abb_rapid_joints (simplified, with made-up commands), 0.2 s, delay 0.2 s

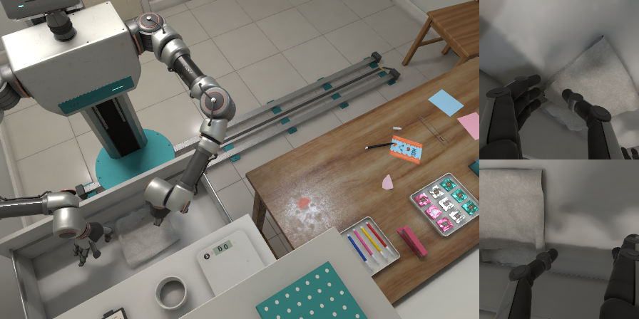R joints 80 48 -105 118 73 -66 156, 522 -215 659, 2 12 -99, 13 -99 -11, 83, tips 0 -11 145, 23 100 132, 0 89 139, -23 99 132. L joints 84 14 -110 74 -81 64 12, 534 7 653, -9 -12 -99, 70 -71 2, 34, tips 0 14 146, 23 -37 146, 0 -38 147, -23 -38 147. Torso joints 534. Base. Camera 1050 30 1857, -42 25 -87, 51 86 1
T_ROB_R: MoveAbsJ [79.7,47.7,-105.3,117.8,73.3,-66.5,156.1], v10, fine, tool0;
T_ROB_R: g_MoveTo 82.7;
T_ROB_R: Set_thumb [0.0,-11.0,145.2];
T_ROB_R: Set_index [23.0,99.8,131.7];
T_ROB_R: Set_middle [0.0,89.4,138.7];
T_ROB_R: Set_ring [-23.0,98.9,131.7];
T_ROB_L: MoveAbsJ [83.8,13.7,-110.4,73.8,-81.1,64.3,11.9], v10, fine, tool0;
T_ROB_L: g_MoveTo 34.0;
T_ROB_L: Set_thumb [0.0,13.8,145.5];
T_ROB_L: Set_index [23.0,-37.3,146.5];
T_ROB_L: Set_middle [0.0,-37.9,146.7];
T_ROB_L: Set_ring [-23.0,-37.7,146.6];
Set_torso [534.5];
Set_base [0.0,0.0,0.0];

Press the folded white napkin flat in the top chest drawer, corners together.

T_ROB_R: g_MoveTo 83.1;
T_ROB_R: Set_thumb [0.0,-11.2,145.2];
T_ROB_R: Set_index [23.0,102.3,129.3];
T_ROB_R: Set_middle [0.0,89.0,138.9];
T_ROB_R: Set_ring [-23.0,99.2,132.3];
T_ROB_L: MoveAbsJ [85.7,9.9,-111.9,75.3,-84.7,65.6,9.5], v80, fine, tool0;
T_ROB_L: g_MoveTo 33.4;
T_ROB_L: Set_thumb [0.0,13.5,145.4];
T_ROB_L: Set_index [23.0,-38.2,146.8];
T_ROB_L: Set_ring [-23.0,-38.1,146.9];
Set_base [0.0,0.1,0.0];
